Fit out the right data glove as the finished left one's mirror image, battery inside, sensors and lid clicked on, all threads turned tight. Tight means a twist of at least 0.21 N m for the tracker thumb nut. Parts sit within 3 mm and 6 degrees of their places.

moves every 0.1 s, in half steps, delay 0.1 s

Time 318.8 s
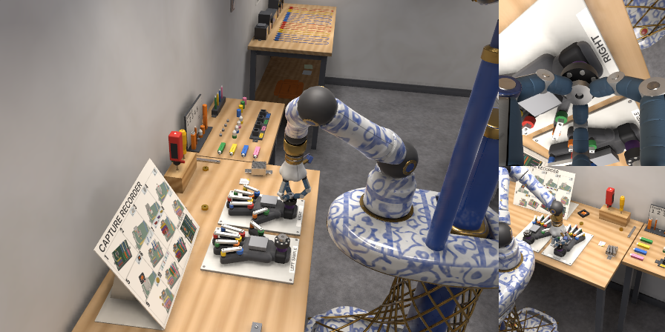C532 R541730567501600499528499404021t500480632i514510632m482508632e545615506

hold
R500500502500500500500
hold
hold
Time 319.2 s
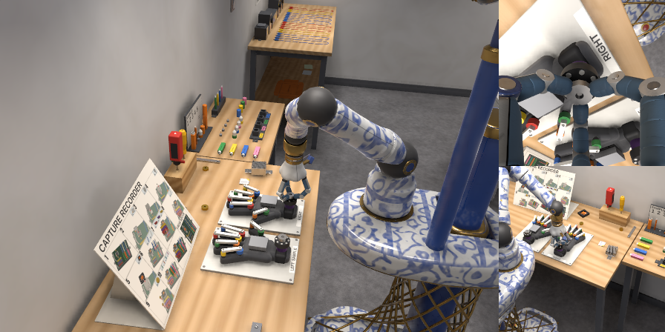C532 R541730567501600499525499403021t500480632i514509632m483508632e544616506

hold
hold
R500500500500500500500
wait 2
Rt500513491i487487487m518489485
R500500500500500500500
hold
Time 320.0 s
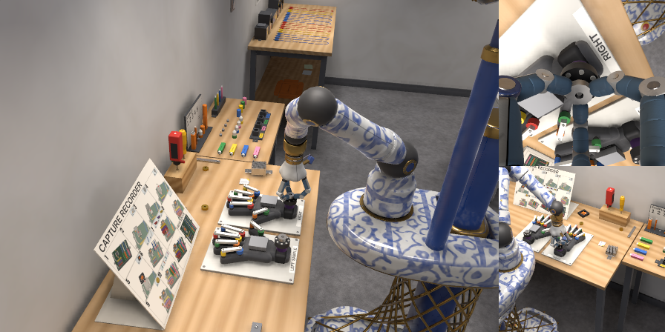C532 R541730567501600498525498403021t500480632i514509632m483508632e544615506

hold
hold
R502498506502496500500t500510494i489491491m514492490
R502498508504492502500t500504498i496496497m505497497
R502498510504482502500t500499500i501500500m500499500
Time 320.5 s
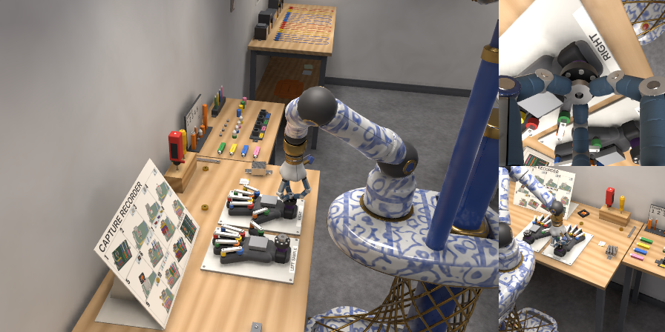C532 R541730567501600498526498403021t500480632i514509632m483508632e545615506

R502498508502466500500t500498500m499500500
R502500506500434498500t500497500i502500500m499500500
R502500502500402498500t500497500i502500500m500500499
R502500502500388498500i503501500m500501499e515474526
